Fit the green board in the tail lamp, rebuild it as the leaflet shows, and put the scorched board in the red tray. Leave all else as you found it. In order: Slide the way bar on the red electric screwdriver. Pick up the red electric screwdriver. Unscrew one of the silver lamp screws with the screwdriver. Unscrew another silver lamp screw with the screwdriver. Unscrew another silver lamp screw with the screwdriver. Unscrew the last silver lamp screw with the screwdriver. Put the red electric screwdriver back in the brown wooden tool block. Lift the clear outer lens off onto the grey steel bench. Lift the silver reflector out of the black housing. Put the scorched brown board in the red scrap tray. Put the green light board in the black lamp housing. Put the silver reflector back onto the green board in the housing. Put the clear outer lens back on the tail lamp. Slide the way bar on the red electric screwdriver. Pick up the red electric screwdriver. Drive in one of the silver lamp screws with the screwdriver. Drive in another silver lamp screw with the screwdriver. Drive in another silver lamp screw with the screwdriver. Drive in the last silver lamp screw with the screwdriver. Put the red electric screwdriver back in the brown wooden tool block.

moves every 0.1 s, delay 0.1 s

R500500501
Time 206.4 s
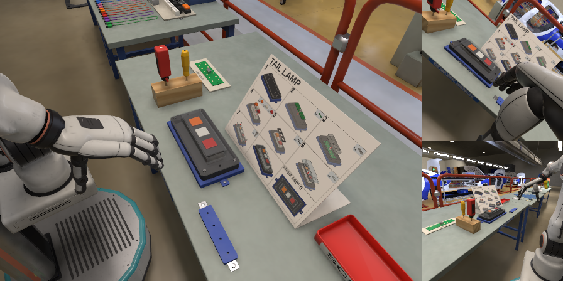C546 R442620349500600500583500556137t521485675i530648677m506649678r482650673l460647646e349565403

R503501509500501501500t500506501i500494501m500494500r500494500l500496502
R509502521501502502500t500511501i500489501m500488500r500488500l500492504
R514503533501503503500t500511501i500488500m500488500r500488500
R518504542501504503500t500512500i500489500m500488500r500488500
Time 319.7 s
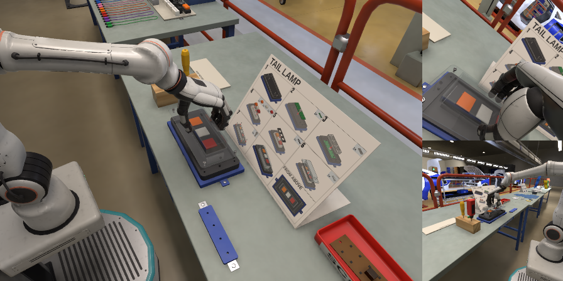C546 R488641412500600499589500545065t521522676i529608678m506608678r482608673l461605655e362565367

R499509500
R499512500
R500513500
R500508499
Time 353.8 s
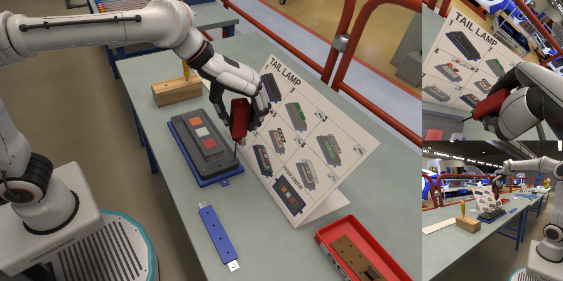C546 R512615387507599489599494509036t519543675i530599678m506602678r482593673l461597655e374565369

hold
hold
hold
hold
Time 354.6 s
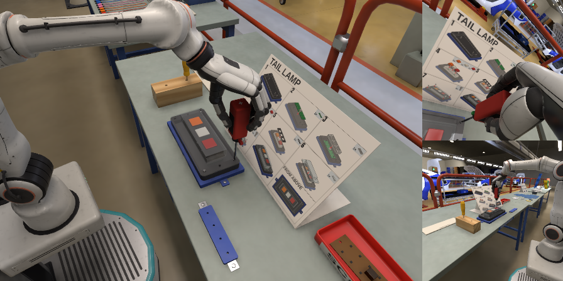C546 R512615387507599489599494510036t512542674i531595678m507603678r482593673l461596655e374565369

hold
R500507498500501502500t519534489
R500504498500496502500
R499501498500490501500t520535488
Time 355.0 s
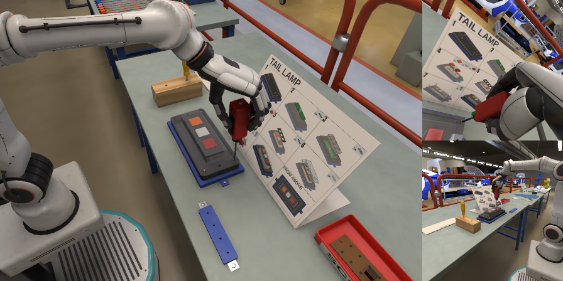C546 R512616387508599489599494512036t511541675i530594677m507603678r482593673l461596655e374565369

R499499498500487501500
R499498498500487501500
R499497499500486500500
R499496499500486499500i499480494m499489497
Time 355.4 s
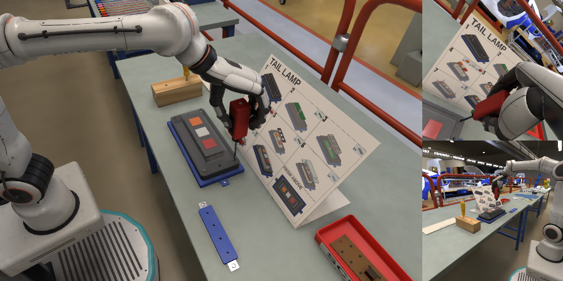C546 R512615386508599490595495532037t519541675i530597678m506601678r482593673l461596655e375566369

R499495499501486500500
R499495499501485500500t507533488i499477494
R499495499501485499500
R499497499501485499500t502532488m501492498
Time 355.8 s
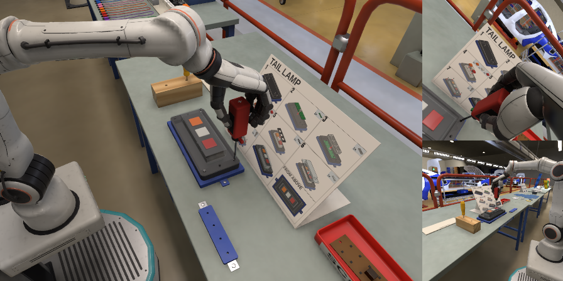C546 R512615386510599492584496553036t527543675i530600678m505599678r482593673l461596655e378566368

R499499498500485500500
R499500499500486501500t500532488
R499498499501491500500
hold
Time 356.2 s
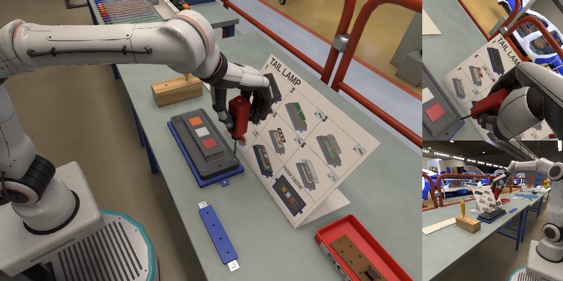C546 R512614386512599494570495571036t526543675i530600678m505599678r482593673l461596655e383567367

Rt500532488
hold
R499498500500501501500
R499495500t500531488
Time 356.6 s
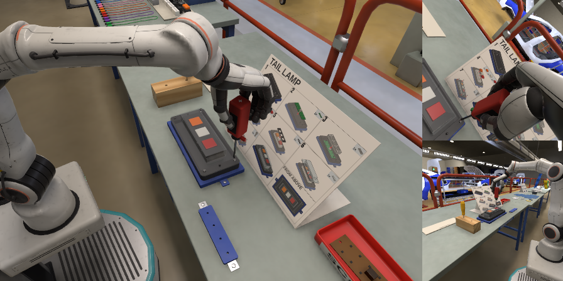C546 R512614386513599496568495573036t524543675i530600678m505600678r482593673l461596655e384567367

R499490502500501501500
R495482511500504501500
R490477522500508500500
R484482535500511499500t501531488m501489496
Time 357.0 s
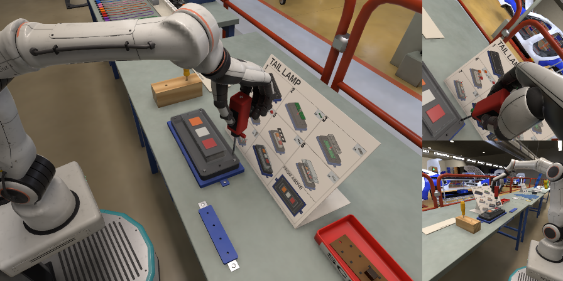C546 R511610388510599495570496571036t522543675i530599678m505601679r482593673l461596655e384567367

R480491543499514499500
R478498546499516499500
R478498548500516499500
R479498548500515499500
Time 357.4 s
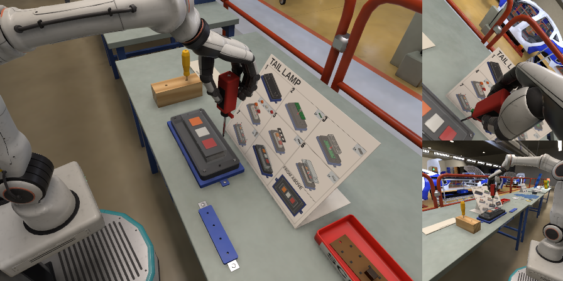C546 R504606405510599492584496555036t521543675i530599678m506601678r482593673l461596655e374565369

R479498547500515499500
R479498546501515499500
R478498547501515499500
R479499546500515500500
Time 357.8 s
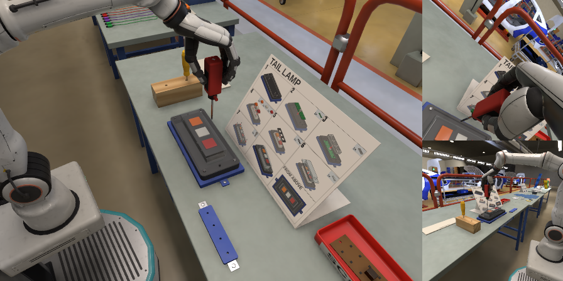C546 R494606425509599490594495533036t521543675i530599678m506601678r482593673l461596655e370565370

R480500544500515500500
R485504534500511500500
R490507523500507501500t501531489
R495505510501504501500
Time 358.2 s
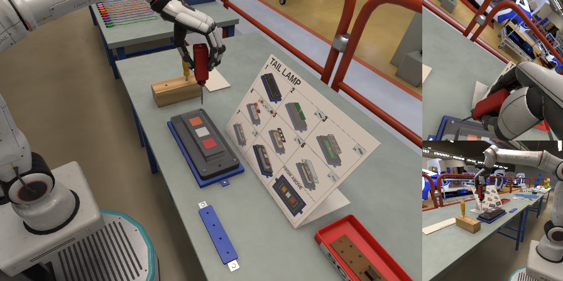C546 R486607444508599488599493512036t521543675i530599678m506601678r482593673l461596655e373566375

R498501502
hold
hold
hold
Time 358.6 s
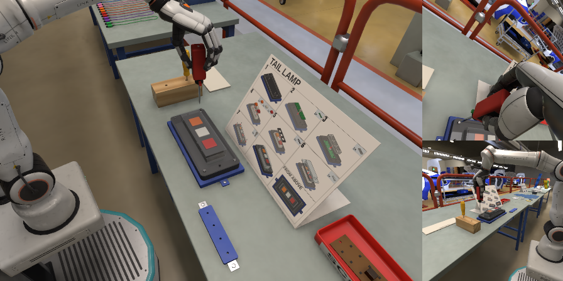C546 R484608446507599488600494508036t519543675i530598678m506601678r482593673l461596655e374566376

hold
R501505498
R502510497
R502510497
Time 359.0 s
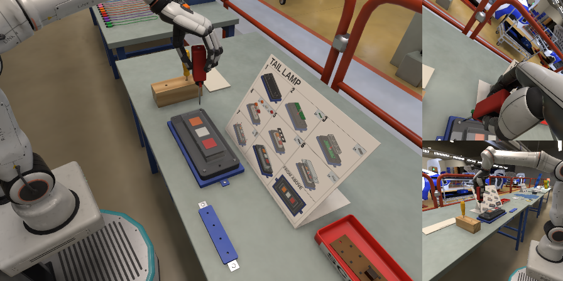C546 R485610446506599488600494508036t519543675i530598678m506601678r482593673l461596655e374566376

R500507498500500500500
R499507499
R499507499
R499507499
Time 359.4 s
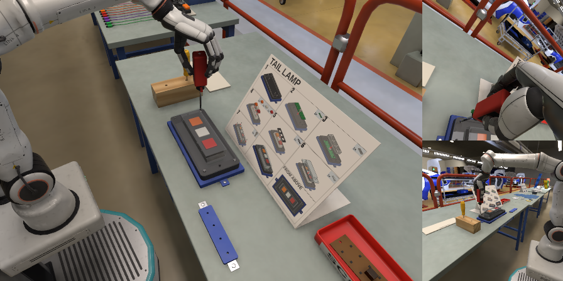C546 R485614446507599488599494508036t518543675i530598678m506601678r482593673l461596655e374566376

R499510499
R499511499
Rt506531489i499478494m500487496
Rt508531489
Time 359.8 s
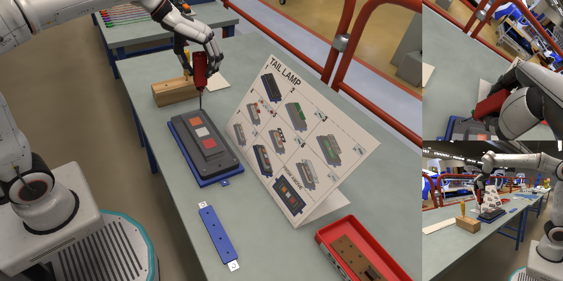C546 R485614446508599489599493508036t517543675i530598678m506602678r482593673l461596655e373566375

hold
hold
R500511499
hold
